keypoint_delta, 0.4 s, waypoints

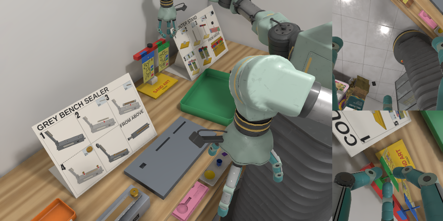R 1 621 1283, 3 100 9, -11 10 -99, 21, tips 0 -19 146, 16 9 147, -16 9 146. L 138 479 338, 0 100 0, -51 0 86, 142, tips 0 82 147, 71 -41 147, -71 -41 147. Base. Camera 892, -1 66 75, 100 1 0

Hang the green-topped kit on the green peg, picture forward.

R545470454502499511500501489t500493500i506503500m494503501 L500500500500499501500499501 B500500500
